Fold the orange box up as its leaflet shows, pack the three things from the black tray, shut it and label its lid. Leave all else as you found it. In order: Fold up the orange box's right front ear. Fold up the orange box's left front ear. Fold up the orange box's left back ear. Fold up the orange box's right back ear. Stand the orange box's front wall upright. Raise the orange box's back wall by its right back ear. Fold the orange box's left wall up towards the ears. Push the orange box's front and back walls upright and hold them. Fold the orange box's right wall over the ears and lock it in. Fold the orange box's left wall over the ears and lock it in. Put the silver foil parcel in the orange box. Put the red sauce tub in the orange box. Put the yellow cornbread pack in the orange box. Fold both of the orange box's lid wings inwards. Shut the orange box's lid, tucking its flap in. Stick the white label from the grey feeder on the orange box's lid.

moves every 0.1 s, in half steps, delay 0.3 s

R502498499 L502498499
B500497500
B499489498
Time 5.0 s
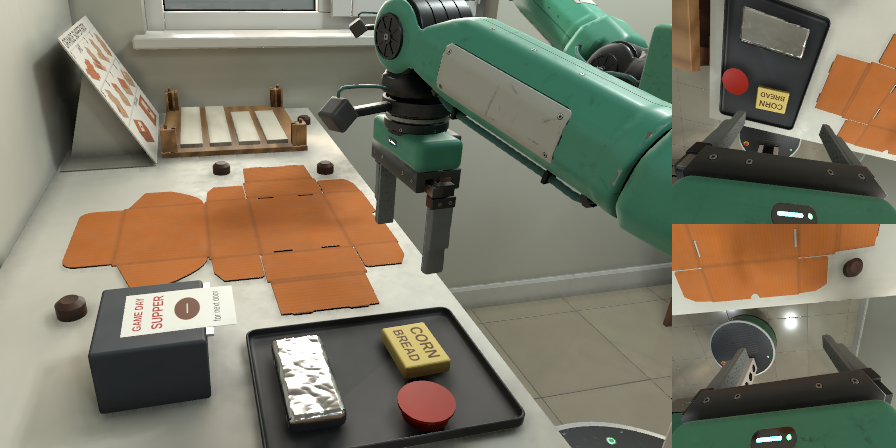C526 R536564496501600499468501595110e599503565 L523568384500600500470500595110e573534308

R503498501 B497478496
L502498505 B496467495
B495456494
B494448492
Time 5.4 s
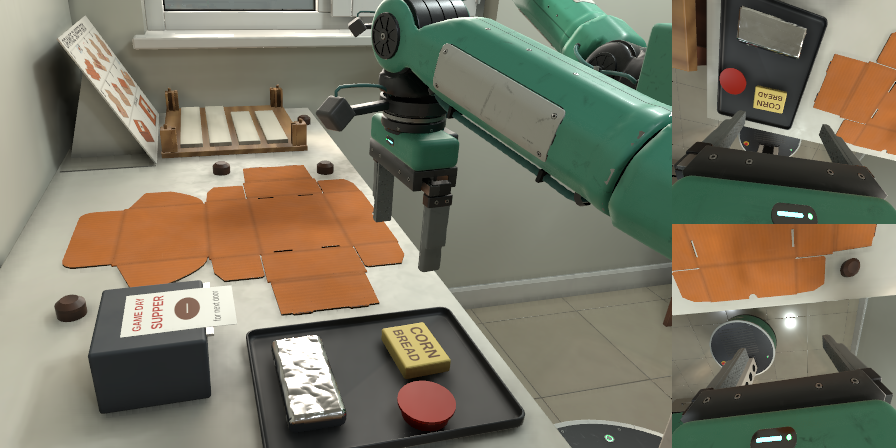C526 R535564499501600500469500595110e599503567 L522568387500600500470500595110e572534311

B492442491
B492437490
B492434490
B492433489
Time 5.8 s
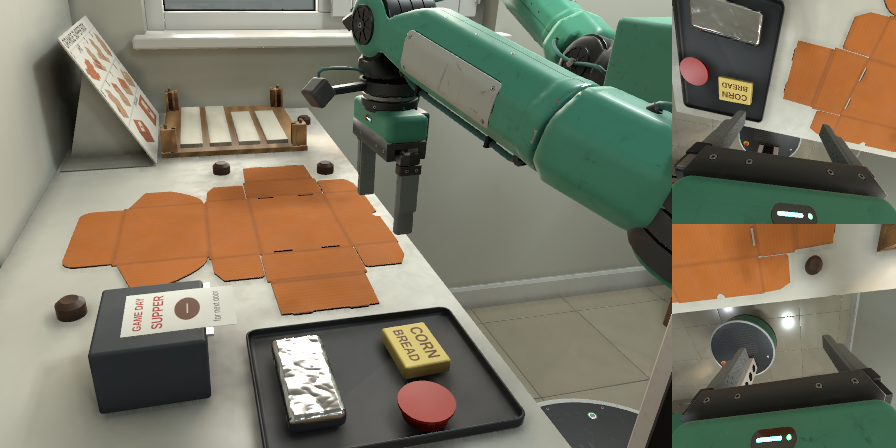C526 R533564521501600499471501596110e598503585 L517568410500600500472500596110e567534330

B491433489
B492436490
B493441491
B494448492
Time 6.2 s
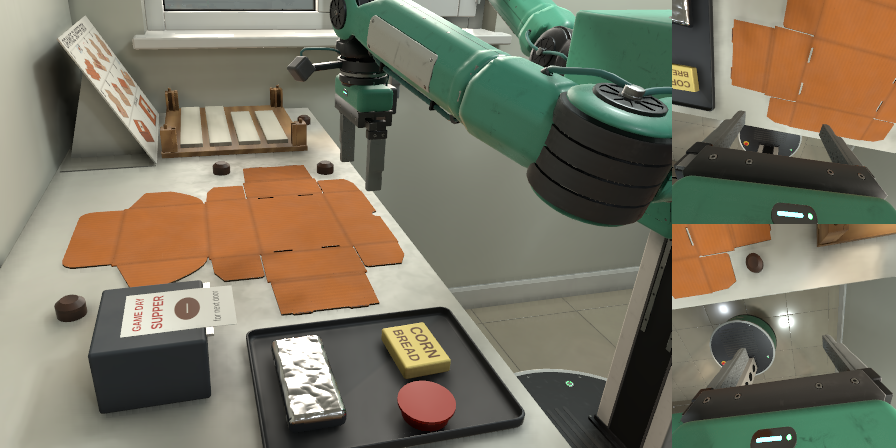C526 R531564553501600499474501596110e598503614 L512568442500600499475500597110e559534360

B494456493
B496465494
B497475496
B498487498
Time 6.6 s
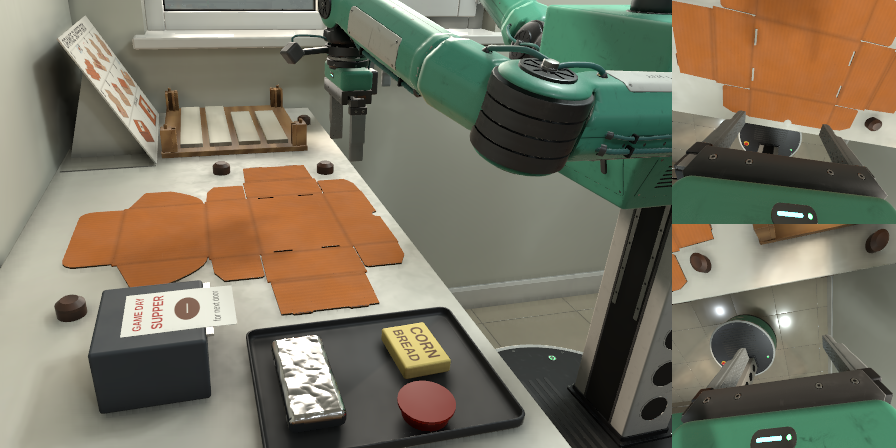C526 R530565580501600499476501597110e598503641 L508568470500600499478501597110e553534387

hold
hold
L503498497
hold
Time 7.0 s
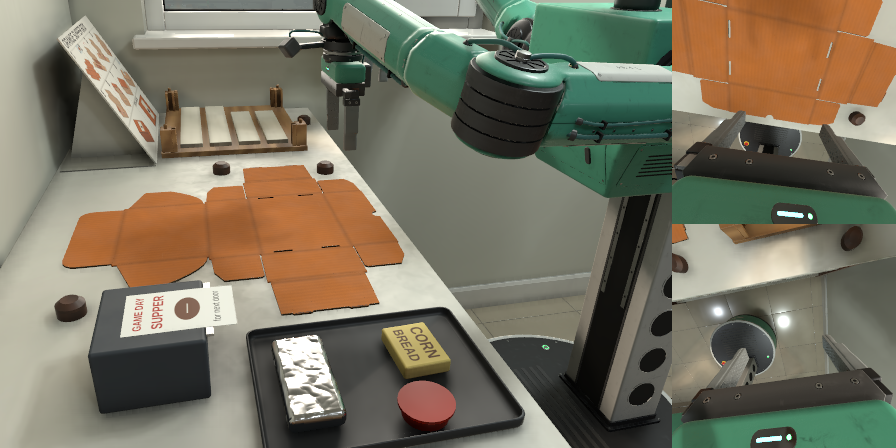C526 R530565591501600499477501597110e599503653 L507568481500600499479501598110e551534400

hold
hold
hold
hold
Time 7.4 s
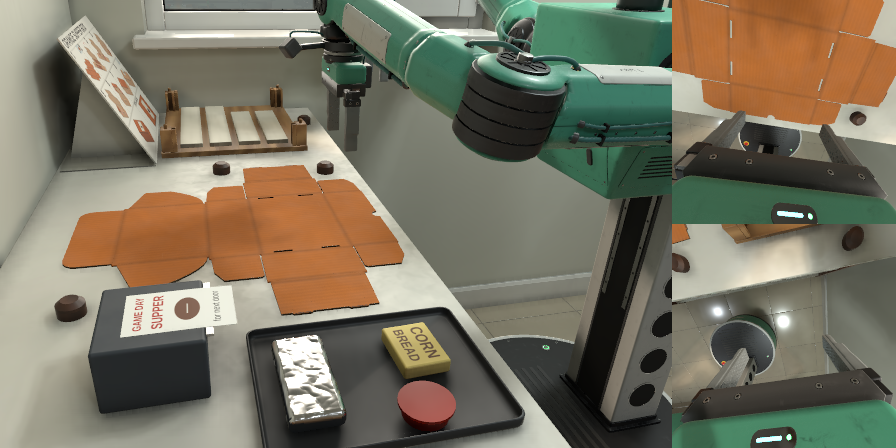C526 R530564590501600499477501597110e599503653 L507568480500600500479500598110e550534400

hold
hold
hold
hold
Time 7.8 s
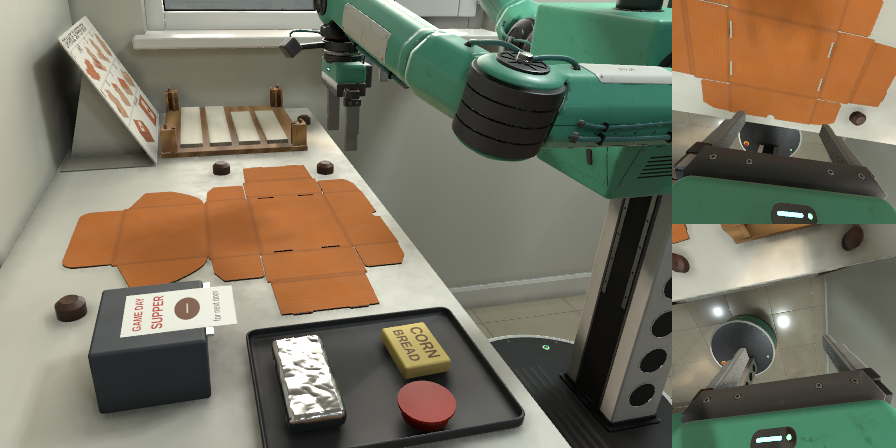C526 R530564590501600499477501597110e599503653 L507568480500600500479500598110e550534400

R503500501498502501500
R502502504496504502500e501518506
R498504505496506500500e498524510
R496508506493506499500e496530511
R496512506491508500500e497542514
R496512506491510500500e496550515
